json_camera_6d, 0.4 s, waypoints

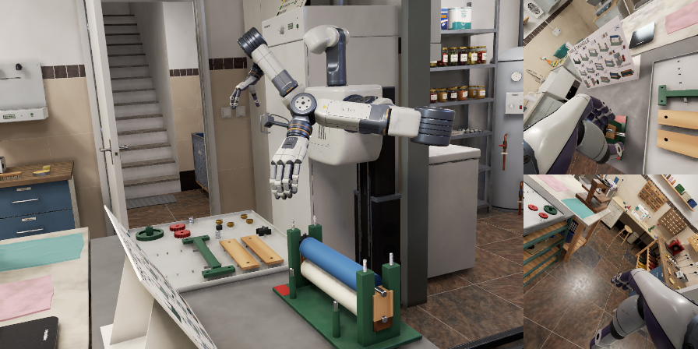R -74 -324 2183, 6 98 20, -93 13 -34, 96, tips 15 -12 123, 21 106 124, 4 106 125, -13 107 122, -28 104 102. L 60 42 1179, 6 98 19, 50 -19 84, 42, tips 15 -19 125, 21 -75 126, 4 -76 126, -12 -75 121, -27 -78 110. Base. Camera 501, -6 -98 -20
{"right": {"position": [-0.074, -0.324, 2.183], "rotation": [0.361, 0.169, -0.917, -0.931, 0.128, -0.343], "gripper": 0.096, "thumb": [0.015, -0.012, 0.123], "index": [0.021, 0.106, 0.124], "middle": [0.004, 0.106, 0.125], "ring": [-0.013, 0.107, 0.122], "little": [-0.028, 0.104, 0.102]}, "left": {"position": [0.060, 0.042, 1.179], "rotation": [-0.864, -0.044, 0.501, 0.500, -0.194, 0.844], "gripper": 0.042, "thumb": [0.015, -0.019, 0.125], "index": [0.021, -0.075, 0.126], "middle": [0.004, -0.076, 0.126], "ring": [-0.012, -0.075, 0.121], "little": [-0.027, -0.078, 0.110]}, "base": [0.000, 0.000, 0.000]}

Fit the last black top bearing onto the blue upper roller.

{"right": {"position": [-0.074, -0.324, 2.183], "rotation": [0.361, 0.169, -0.917, -0.931, 0.129, -0.343], "gripper": 0.096, "thumb": [0.015, -0.012, 0.123], "index": [0.021, 0.106, 0.124], "middle": [0.004, 0.106, 0.125], "ring": [-0.013, 0.107, 0.122], "little": [-0.028, 0.104, 0.102]}, "left": {"position": [0.045, 0.041, 1.242], "rotation": [-0.538, -0.135, 0.832, 0.841, -0.149, 0.519], "gripper": 0.042, "thumb": [0.015, -0.018, 0.125], "index": [0.021, -0.075, 0.126], "middle": [0.004, -0.075, 0.125], "ring": [-0.012, -0.075, 0.121], "little": [-0.027, -0.077, 0.110]}, "base": [0.000, 0.000, 0.000]}
